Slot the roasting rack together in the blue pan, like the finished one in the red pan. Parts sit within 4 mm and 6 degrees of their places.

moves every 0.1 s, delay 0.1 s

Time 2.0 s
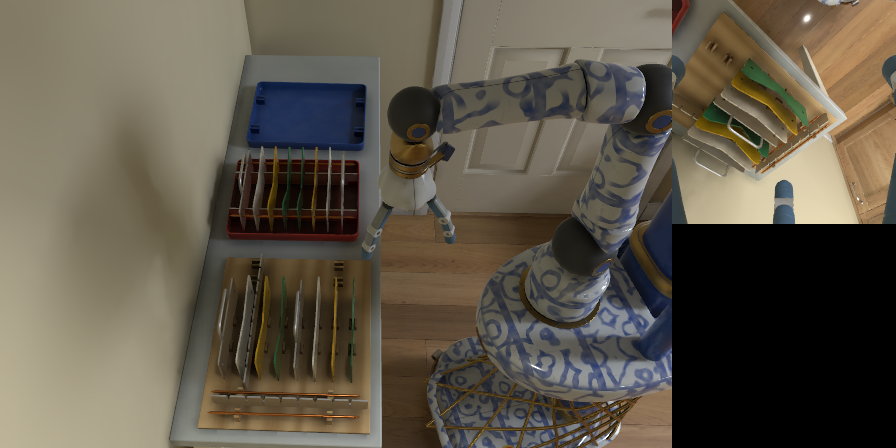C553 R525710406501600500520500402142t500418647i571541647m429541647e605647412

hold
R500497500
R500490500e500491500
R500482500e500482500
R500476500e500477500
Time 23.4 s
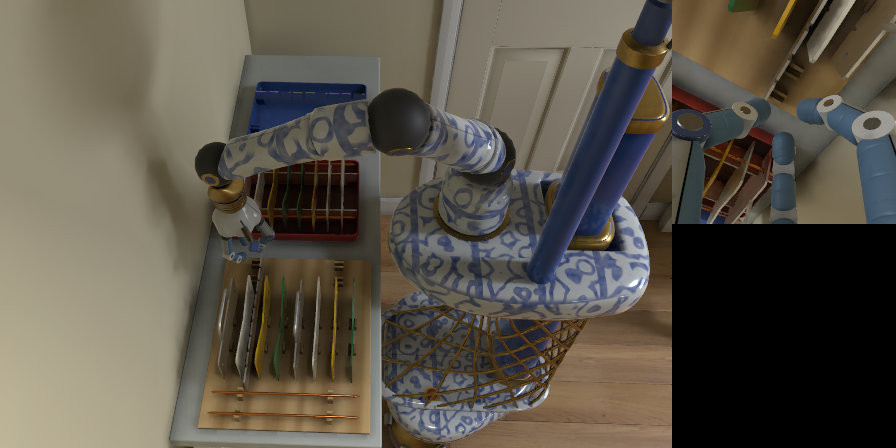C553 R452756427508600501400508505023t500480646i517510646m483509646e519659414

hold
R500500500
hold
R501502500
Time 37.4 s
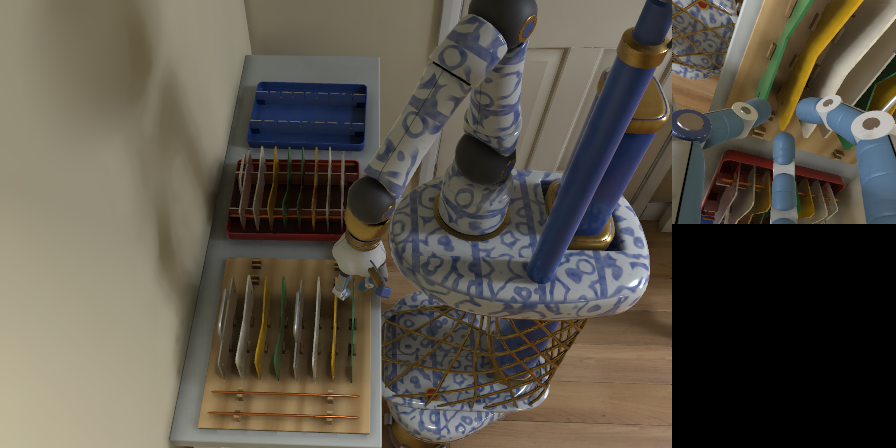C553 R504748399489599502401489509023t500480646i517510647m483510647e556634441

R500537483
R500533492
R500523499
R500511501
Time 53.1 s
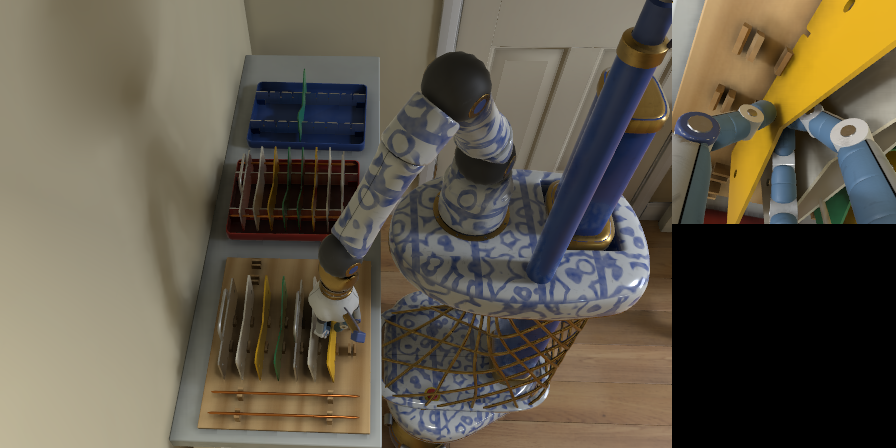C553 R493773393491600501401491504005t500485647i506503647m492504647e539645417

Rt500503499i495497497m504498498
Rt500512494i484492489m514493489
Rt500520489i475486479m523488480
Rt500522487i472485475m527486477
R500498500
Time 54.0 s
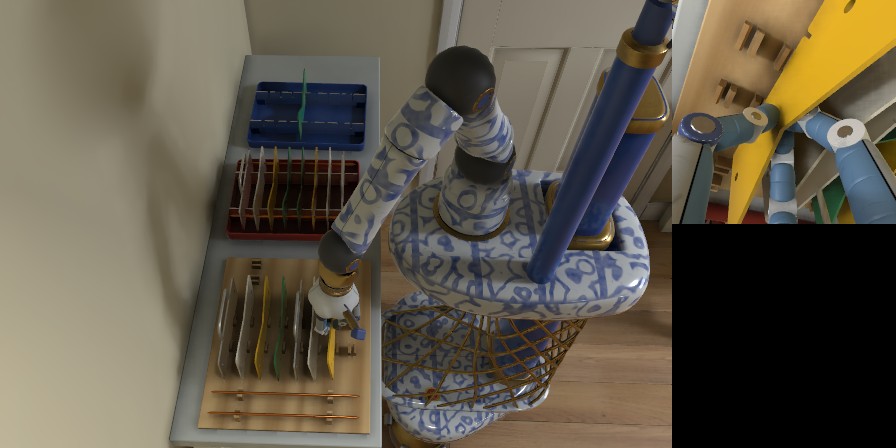C553 R493769393491600501401491504000t500488645i504501646m494502645e541643420

R502461500500500499500
R502453502
R501450511500500499500
R498453522
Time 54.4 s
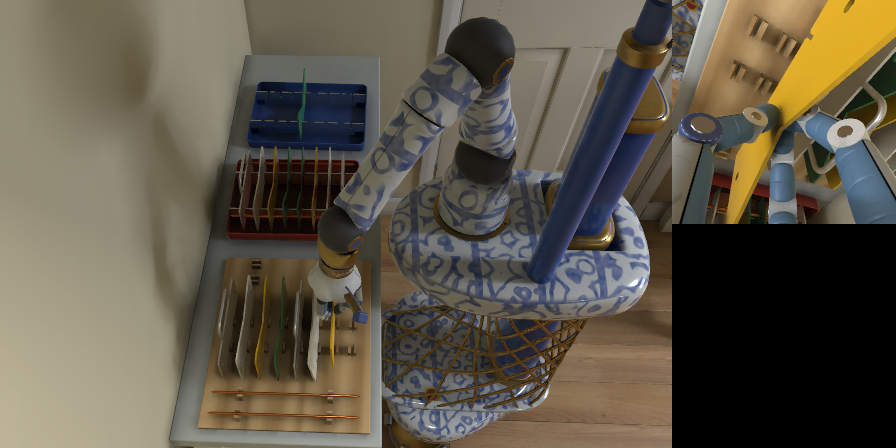C553 R494753393492600501400492504000t500488645i504501646m494502645e548638429

R494466538
R491481550
R489493556
R488498557
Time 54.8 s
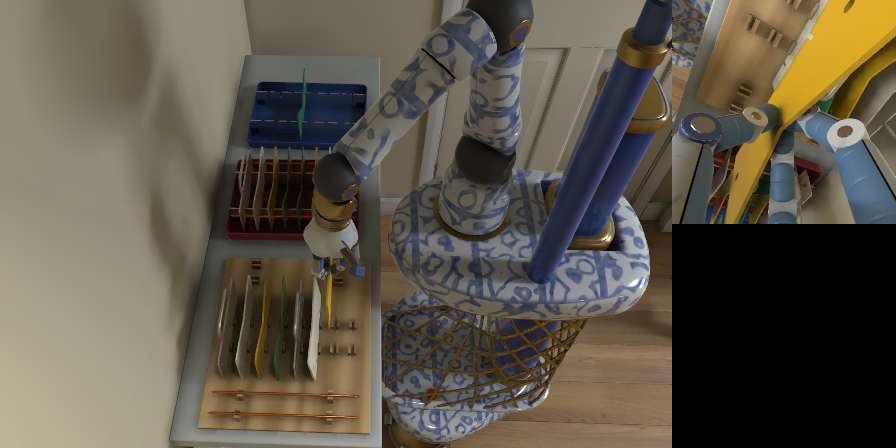C553 R492739407492600500400492504000t500488645i504501646m494502645e556634443

R487500558
R488500558501501500500
R488500558
R488500558
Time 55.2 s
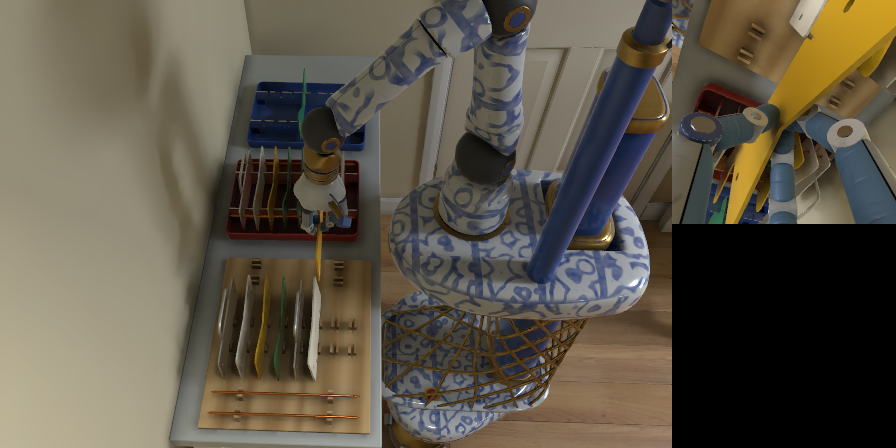C553 R487738431492600500400492505000t500488645i504501646m494502645e558633450

R488500559
R488500559
R488500558
R488500558
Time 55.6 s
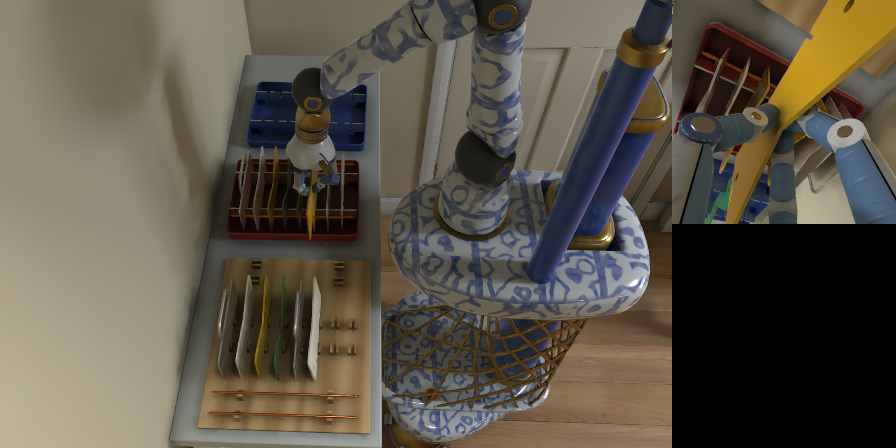C553 R483738455493600499400493505000t500488645i504501646m494502645e556633451

R488500559e475505494
R488500559501501500500
R488500558
R489500558
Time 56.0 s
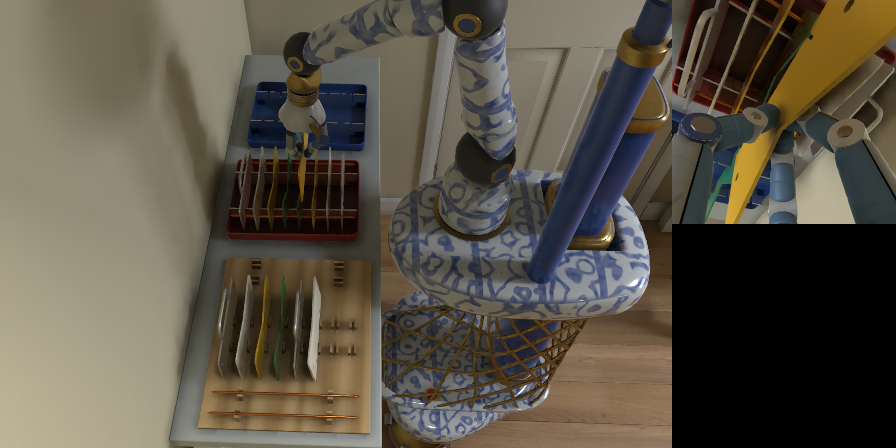C553 R478738479493600499400493505000t500488645i504501646m494502645e546635450

R489500558501500500500
R489501557
R489501557
R489500557
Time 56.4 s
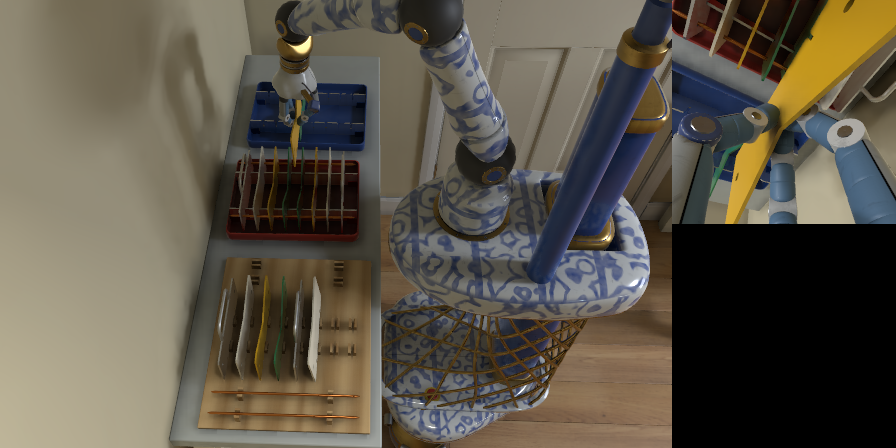C553 R473738503493600499400493506000t500488645i504501646m494502645e531640454

R489500556
R489501556
R489503556e472527532
R490507555
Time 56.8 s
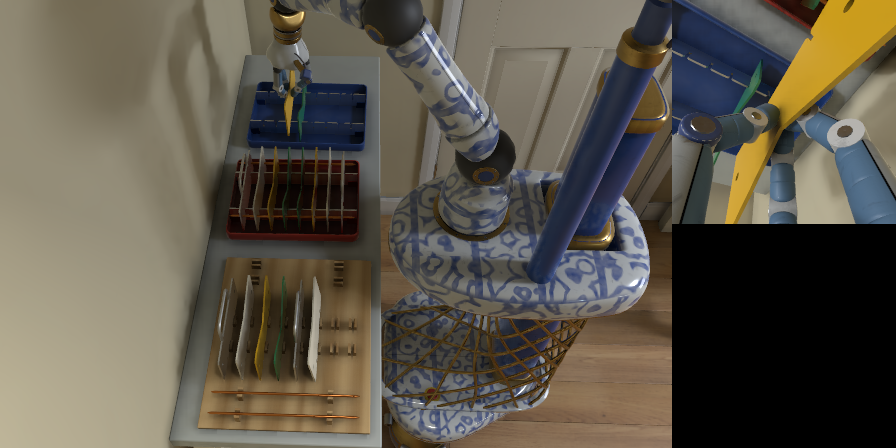C553 R469738526493600499400493506000t500488645i504501646m494502645e519649466

R493515550
R496522543
R498523531
R499519519
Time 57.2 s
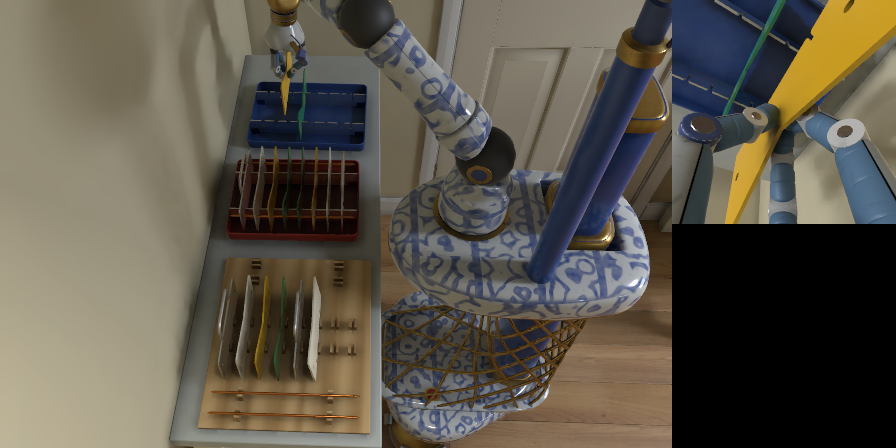C553 R466744548493600499400493506000t500488645i504501646m494502645e510661481

R499510508
R500503503
hold
hold
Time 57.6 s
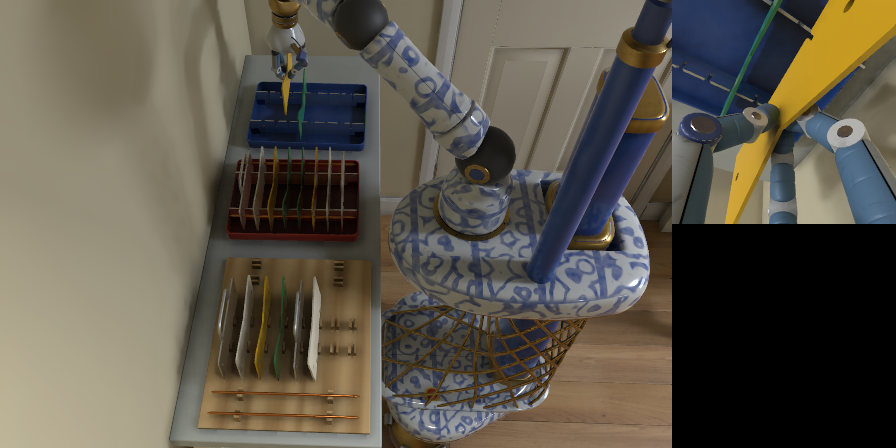C553 R465749553492600500400492506000t500488645i504501646m494502645e508666485

R500509499499501501500
R499520499499502501500
R499528500499502501500
R500530500
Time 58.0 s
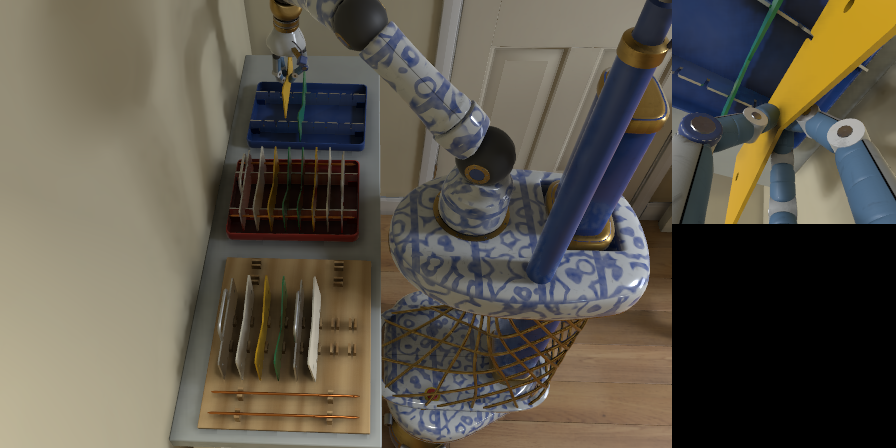C553 R465753553491600499401491507000t500488645i504501646m494502645e508667486

R501526500
R501521500
R500518499
R500517499
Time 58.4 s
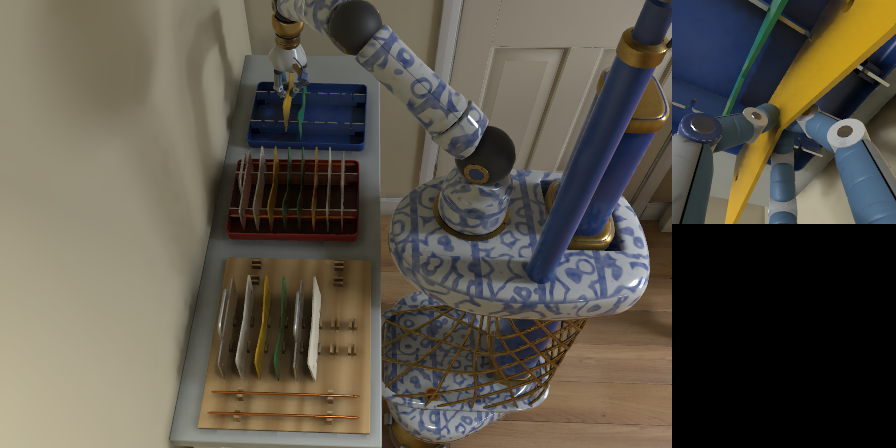C553 R465764553491600499401491508000t500488645i504501646m494502645e506671488

R500515500e494508501
R500514500
R500509499
hold
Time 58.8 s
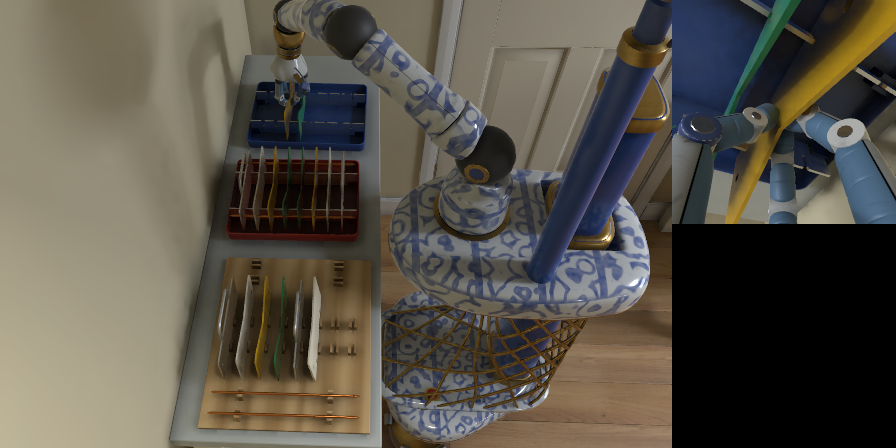C553 R465771553491600499401491508000t500488645i504501646m494502645e504674489

hold
R500500500
Rt500515491i479488483m520490485
Rt500505498i492496496m507496496
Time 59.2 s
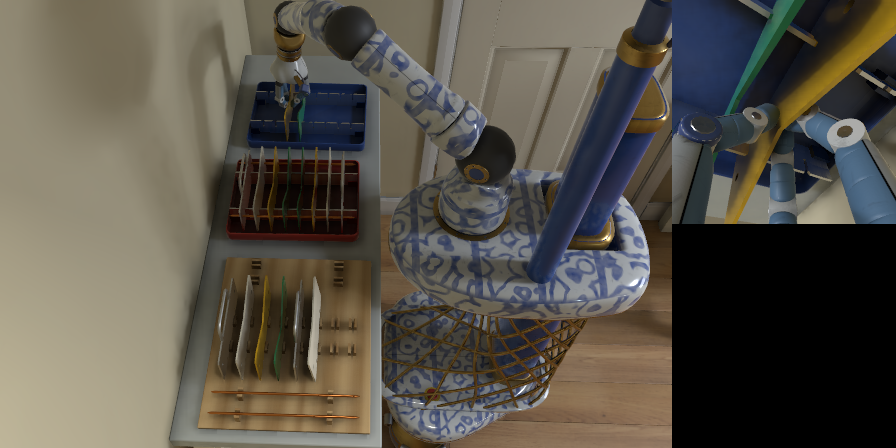C553 R465772553491600499401491508000t500488645i505502646m494502645e504674489

Rt500499500i501500500m499500500
Rt500499500i501501500m499501500
Rt500499499i501501499m499501499
Rt500498499i501501499m499501499
Rt500494500i506503500m494503500
R500500500t500492501i510506500m492505501
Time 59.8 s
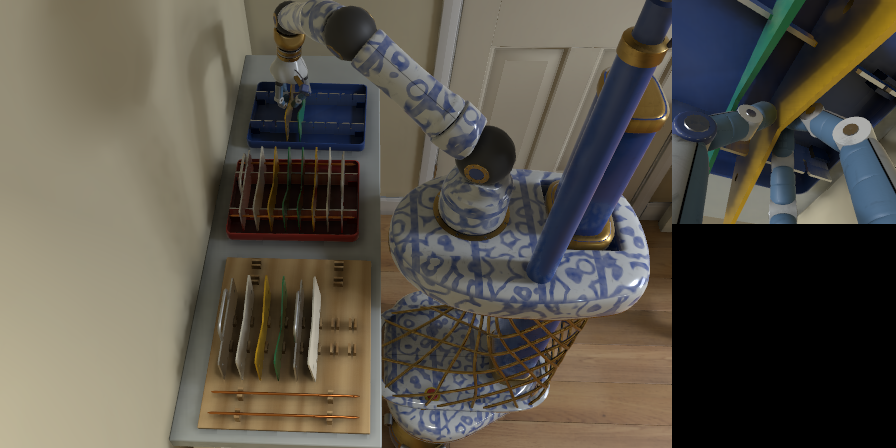C553 R465772553491600499401491508006t500485645i507503646m491504645e504674489

Rt500494501m493505501
Rt500499501i506504501
Rt500502501
hold
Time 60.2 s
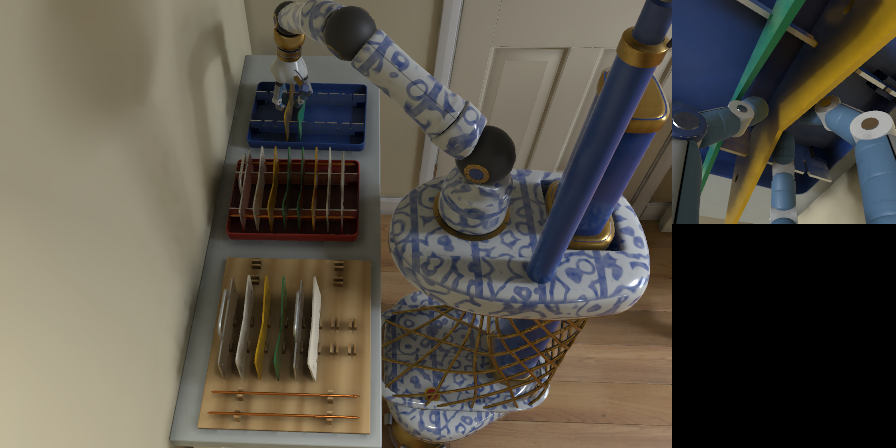C553 R465772553491600499401491508023t500478646i516509646m484509646e504674489

hold
hold
R500489500
R500477500
R500465499500499498500
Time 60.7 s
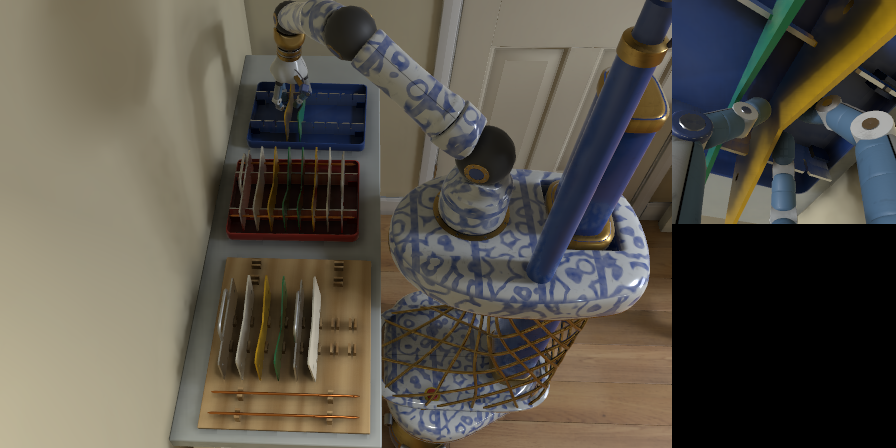C553 R465771553491600499401491508022t500480647i517509647m484509646e504674489

R500459496500499496500
R501456487500499494500
R502458474501499494500
R504470459e508473464
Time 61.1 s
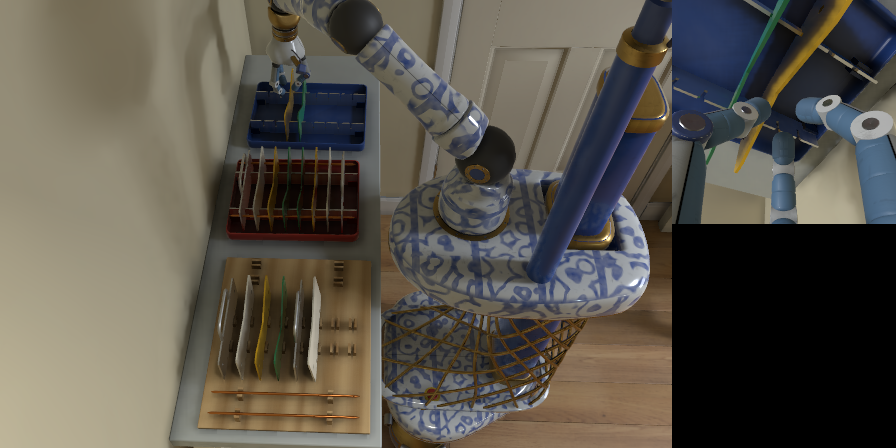C553 R465755551495600499400495507023t500480647i517509647m484509646e507667484

R506484449500500500500e513470459
R507494444500500502500e518470460
R508498443500500502500e522472463
R507499442500499502500e524475466
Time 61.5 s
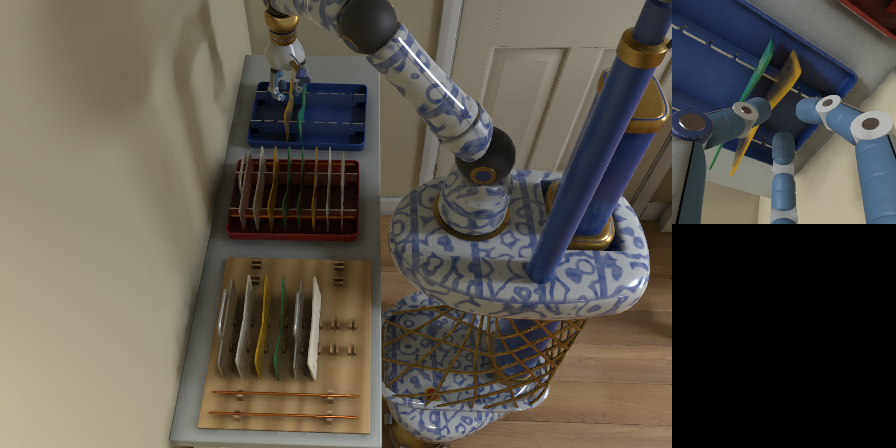C553 R467746531496600500400496507023t500480647i517509647m484509646e512655468

R507499443499499502500e525478469
R507500443499500502500
R507500443499500502500
R507500443500500502500
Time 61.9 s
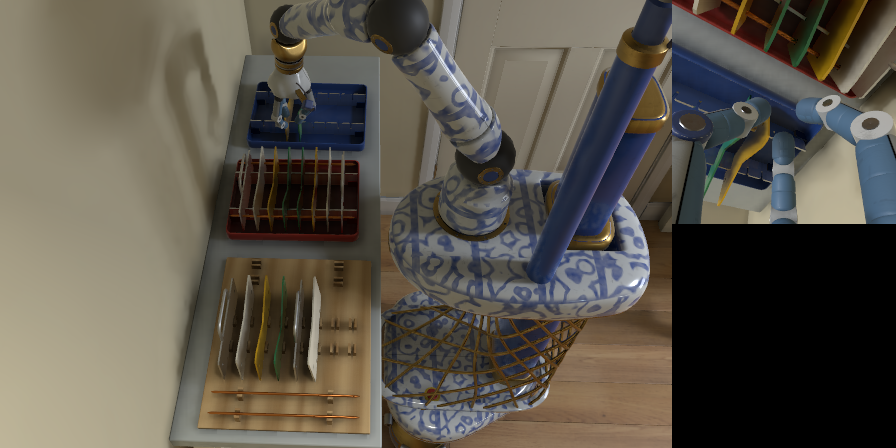C553 R470746507492600500400492506023t500480647i517509647m484509646e523645455

R507499443500500502500
R507499443499500502500
R506499443499500502500
R507500444500500502500
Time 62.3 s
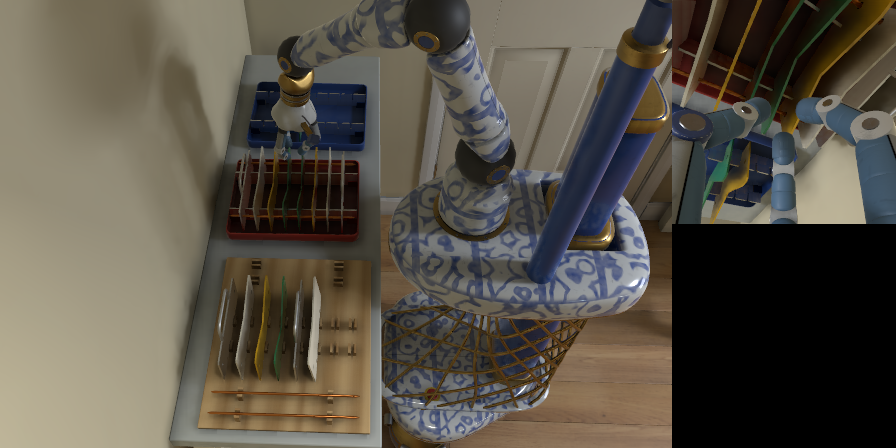C553 R473746483489599501401489506023t500480647i517509647m484509646e536638447

R507500443500499502500
R507500443499499502500
R507499443499500502500
R507499443499500503500
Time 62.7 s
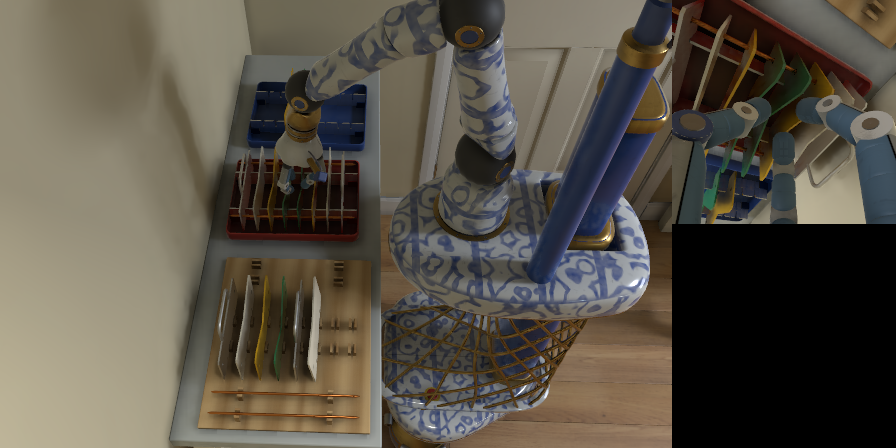C553 R476746459486599501401486505023t500480647i517509647m484509646e547635445

R507500442
R507500443499500502500
R507500443499500502500
R508500443499500503500
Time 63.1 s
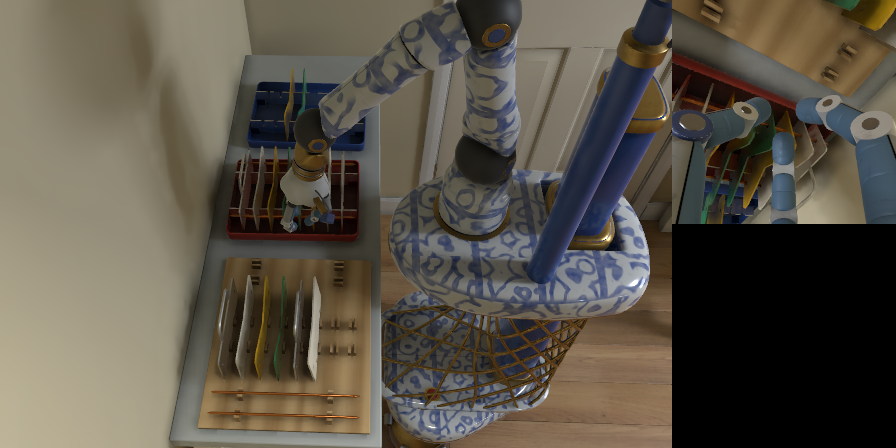C553 R478746436483598502402483505023t500480647i517509647m484509646e552634443

R508500443499500503500
R507501442499499503500e502504477
R507503444499499503500
R507510449
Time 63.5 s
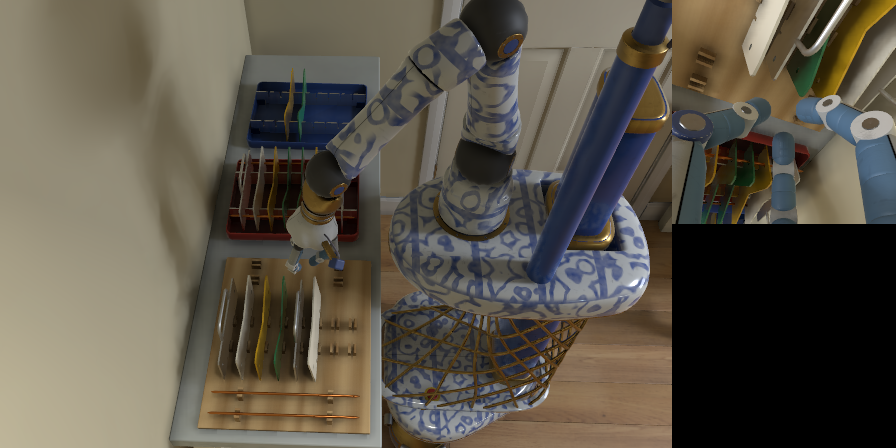C553 R481747412479598502402479504023t500480647i517509647m484509646e553635436

R506518458
R503523474
R501522488
R501513498
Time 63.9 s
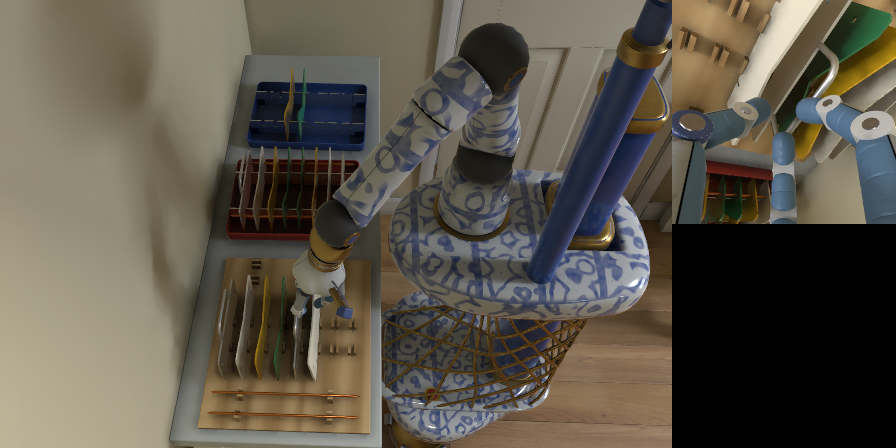C553 R483753394477597502403477504023t500480647i517509647m484509646e551639423

hold
hold
hold
R499508500
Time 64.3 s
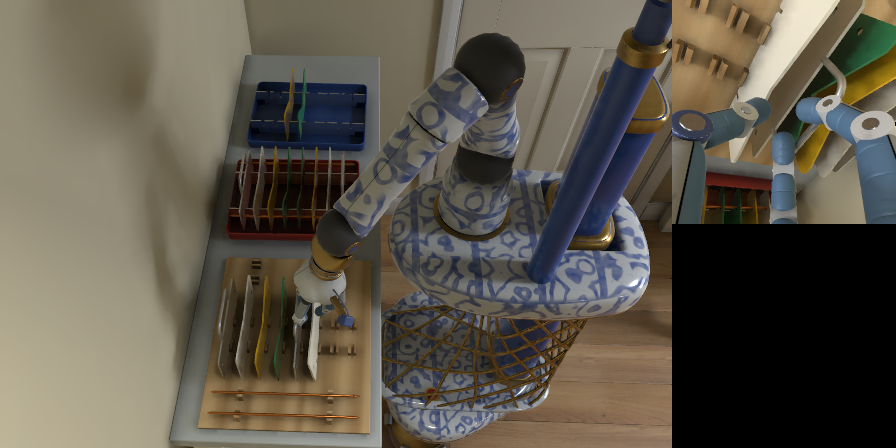C553 R484756393477597501403477504023t500480647i517509647m484509646e550640421

R499517500
R500519500
R501516501
R501513501
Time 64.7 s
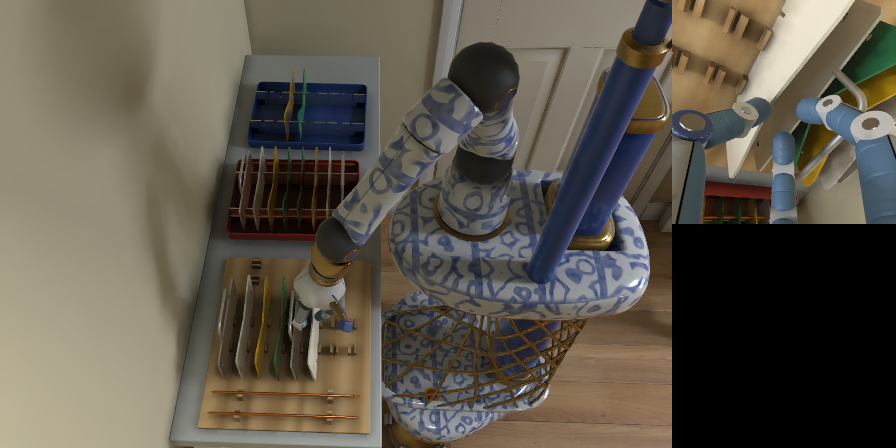C553 R483762393477597501403477504023t500480647i517509647m484509646e548642418

R500512500
R500512500
R500511501
R500506500500500500500
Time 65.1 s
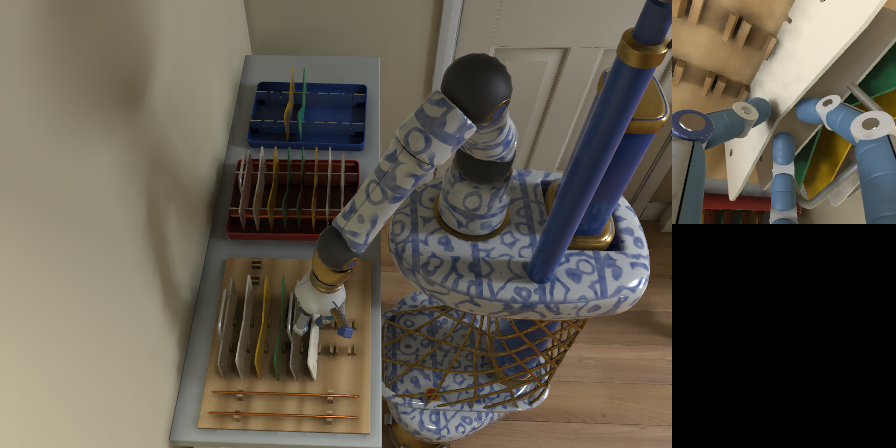C553 R483767393477597501403477504023t500480647i517509647m484509646e545644415

hold
hold
hold
Rt500506500i495497500m504498501
hold
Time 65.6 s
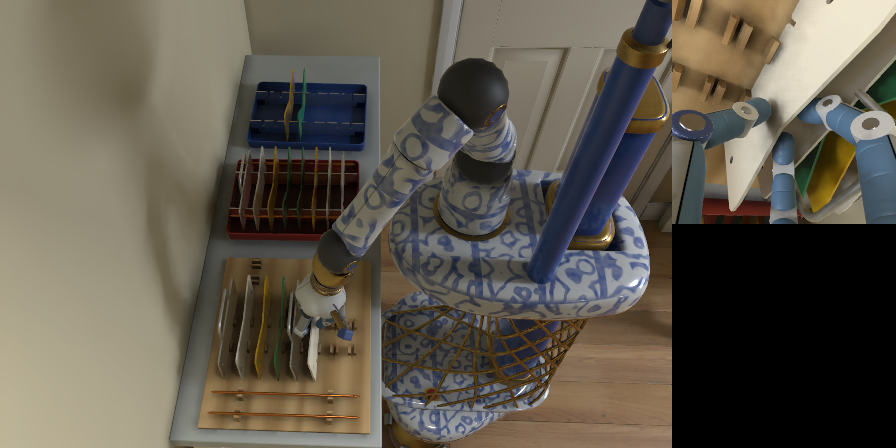C553 R483769393477597501403477504023t500480647i517509647m484509646e544645414

Rt500506500i495497500m504498500
Rt500500499i495497499m505497499
Ri495497500m505497500
Ri495497500m505498500
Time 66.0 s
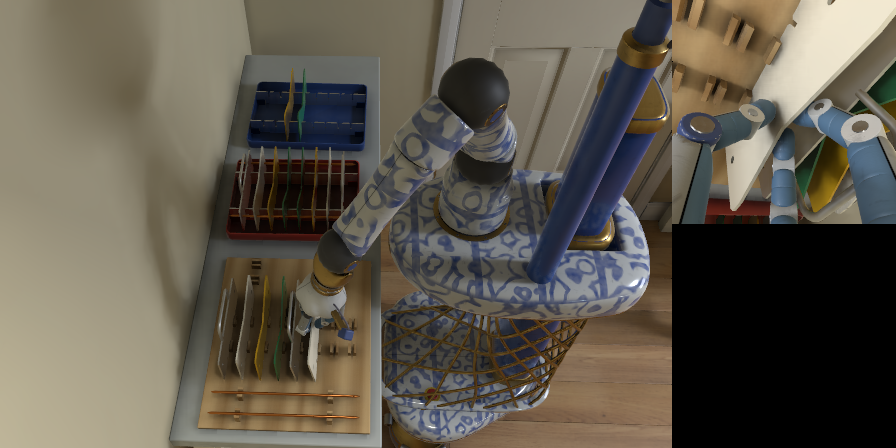C553 R484769393477597501403477504012t500484648i511506647m488507647e544645414

Ri495498500m505498500
Ri495497500m505497500
Rt500504499i496498498m504498498
Rt500511495i488493491m512493491
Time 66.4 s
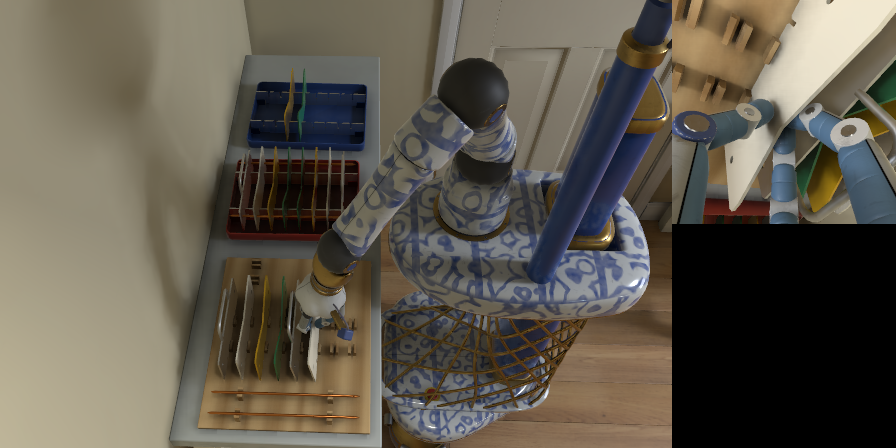C553 R483769393477597501403477504006t500483647i506503648m493504647e544645414

Rt500518491i479489483m521488483
Rt500522486i473486476m526486477
R499494500t500521487i474487477
R500485500t500521488i474487478m526487479
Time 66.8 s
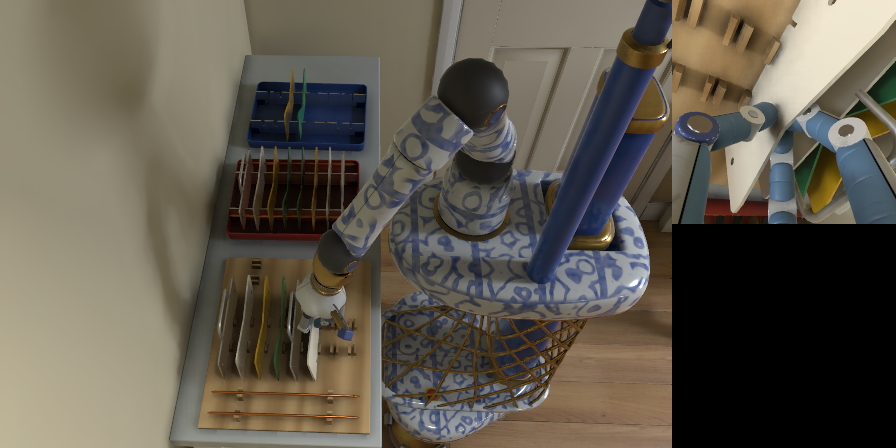C553 R484769393477597501403477504000t500487645i505501645m495501645e544645414

R500476500500500499500
R500471500500500498500
R501465500500500496500
R502457500500500494500
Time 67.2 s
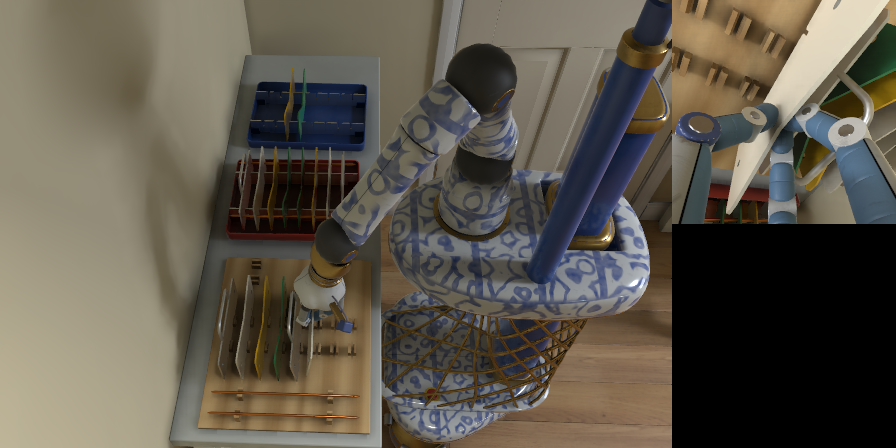C553 R484760393478598501402478504000t500487645i505501645m495501645e547642419

R502451507500500492500
R499450517500500491500
R495459531500500493500
R492474544500501496500
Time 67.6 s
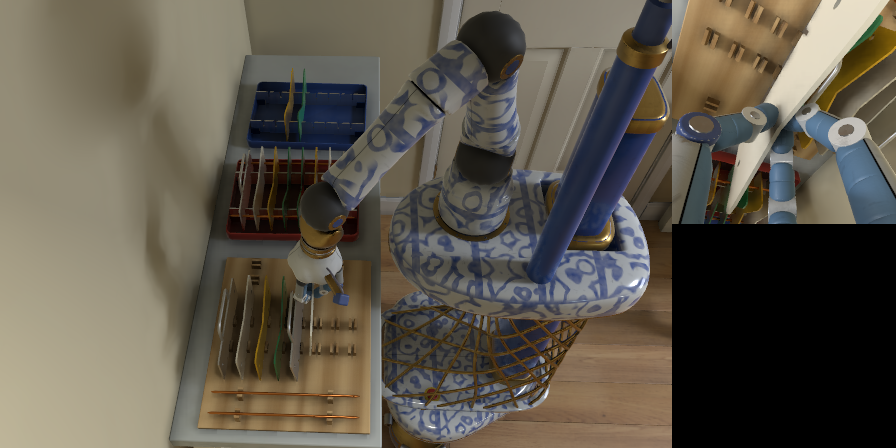C553 R484741396488599501401488504000t500487645i505501645m495501645e551637430

R490487553
R489495557
R489499558
R489500558
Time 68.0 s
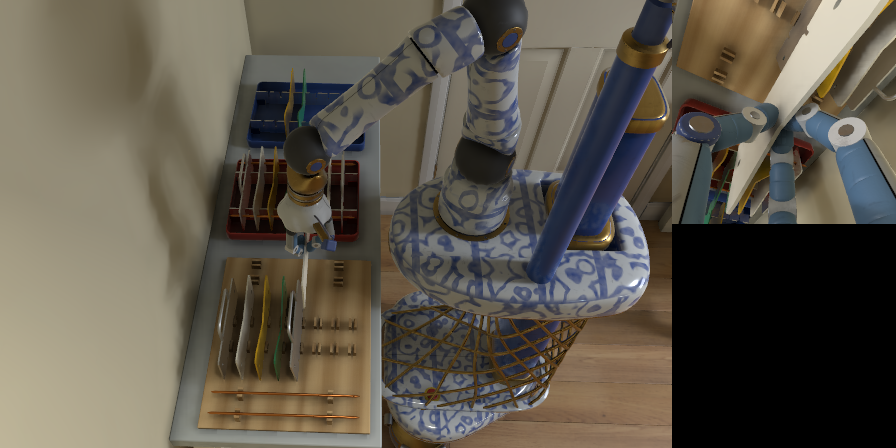C553 R481734417492600500400492505000t500487645i505501645m495501645e553634441

R489499557
R489499557
R489500557
R488500557e488502497
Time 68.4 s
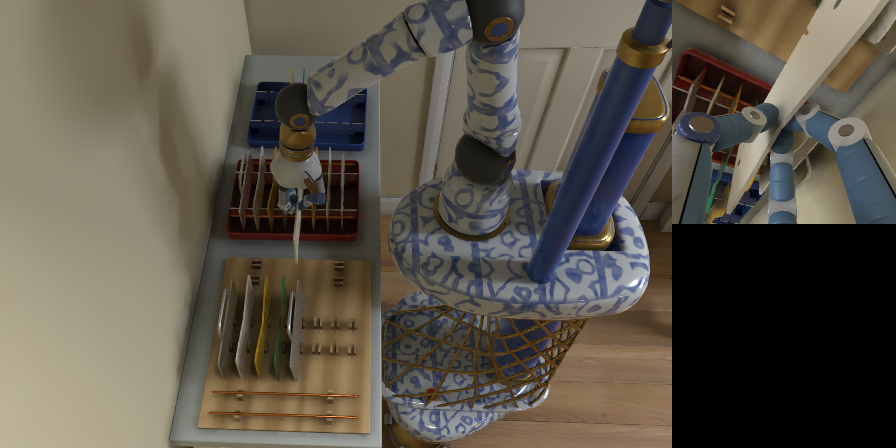C553 R477734441492600499400492505000t500487645i505501645m495501645e553634446

R488499558501501500500
R489499557
R489500558
R489500558501500500500
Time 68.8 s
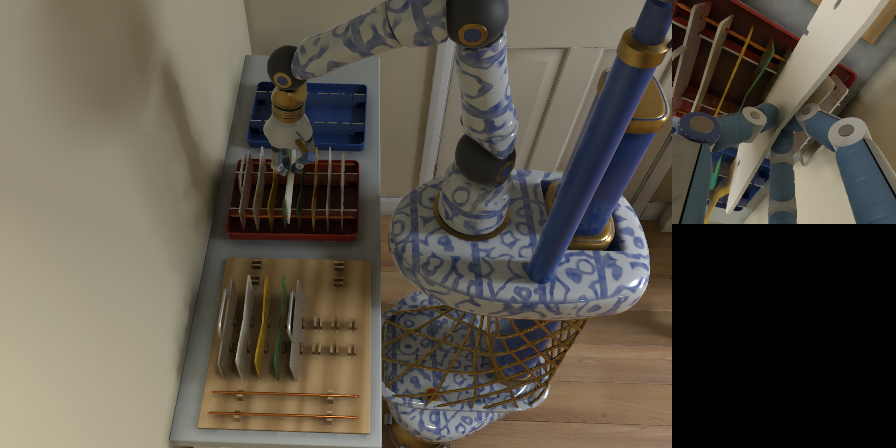C553 R472734464492600499400492506000t500487645i505501645m495501645e546635445

R489500557
R490500556
R490500557
R489500557e466516514
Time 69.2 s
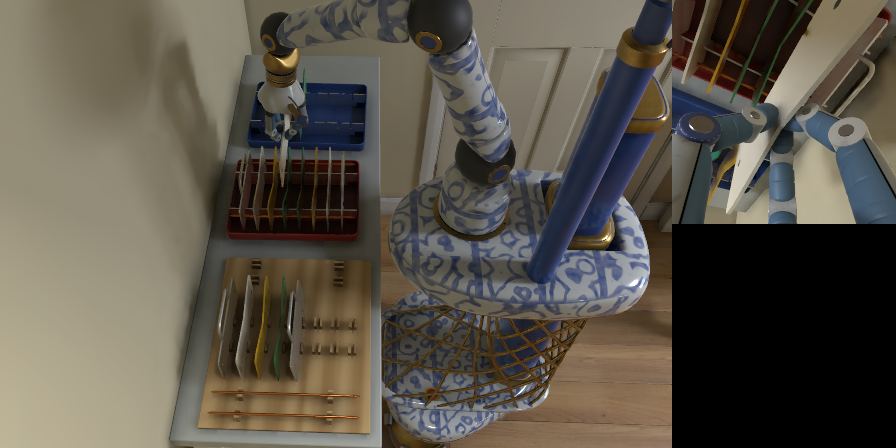C553 R468734488492600499400492506000t500487645i505501645m495501645e534639448

R489500557
R489500556
R490500556
R490500556
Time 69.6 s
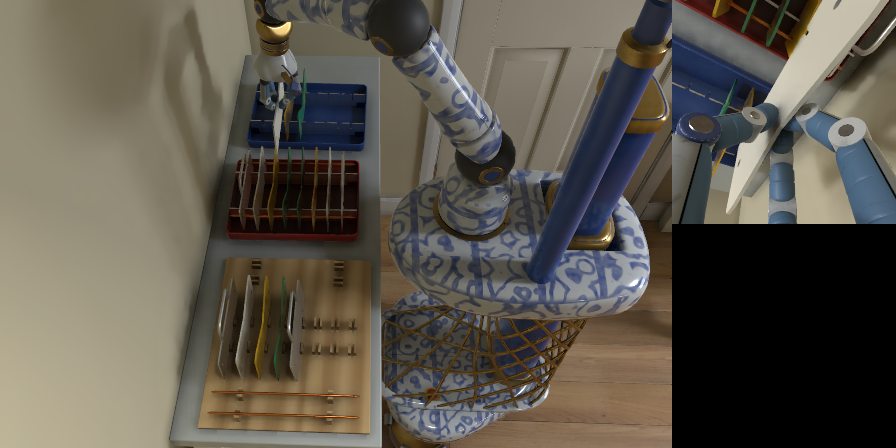C553 R463734512492600499400492506000t500487645i505501645m495501645e520647456

R490502556501501500500
R490504556
R492511553
R494519547500500501500e485532537
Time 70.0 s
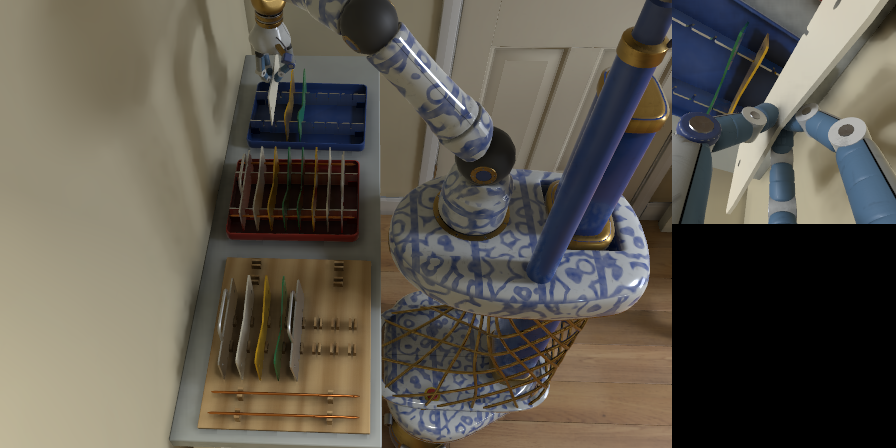C553 R459735536493600500400493506000t500487645i505501645m495501645e510658472

R497523537e489529529
R498521525
R500514513
R500506505
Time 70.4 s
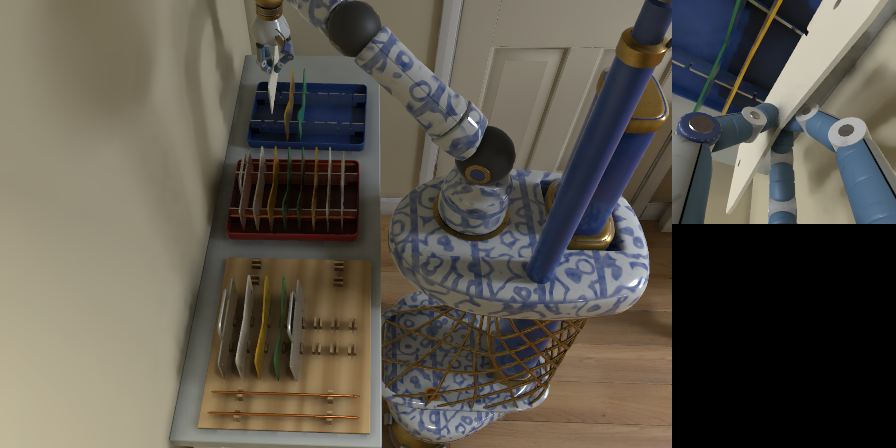C553 R457743552493600499400493506000t500487645i505501645m495501645e505670485

hold
hold
hold
R500499499
hold
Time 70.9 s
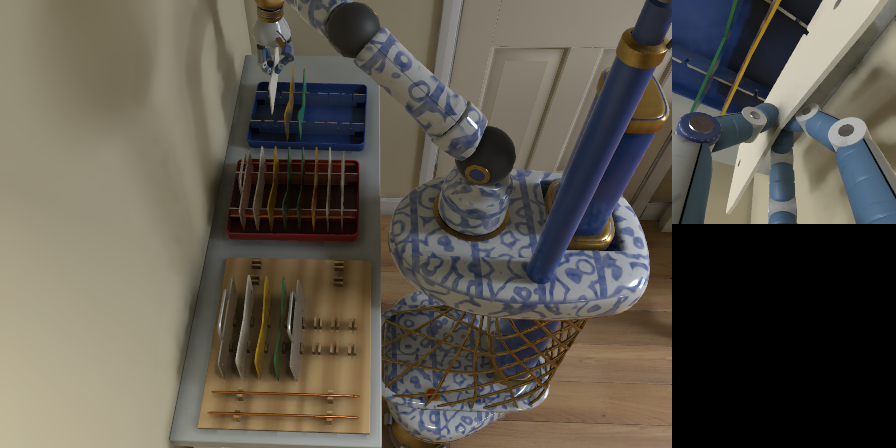C553 R457745554492600500401492506000t500487645i505501645m495501645e505671486

R500499499
hold
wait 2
R500509500499501499500
R499520499499502499500
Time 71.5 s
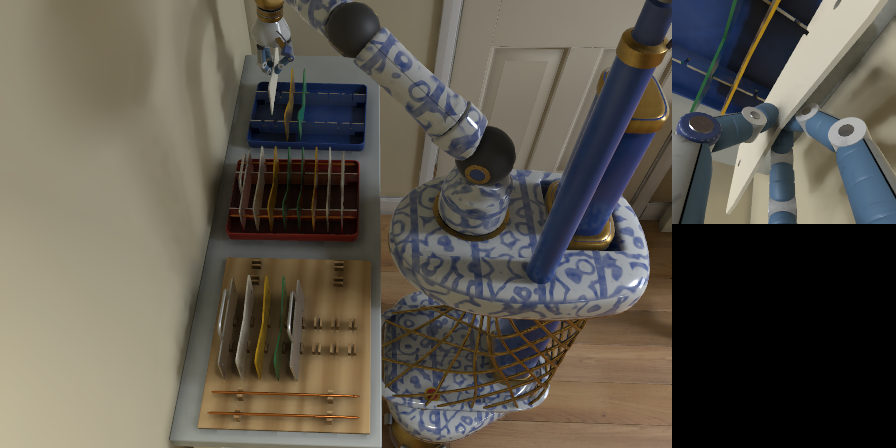C553 R457745553492600500401492507000t500487645i505501645m495501645e505670486

R499528500
R500530500
R501526500
R500521500
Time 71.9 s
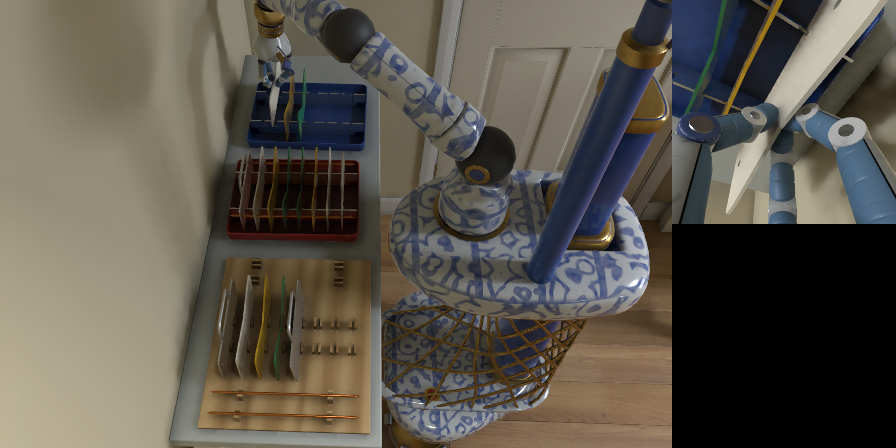C553 R457757553493600499401493508000t500487645i505501645m495501645e503674487

R500518499
R500517500
R500516500
R500514500
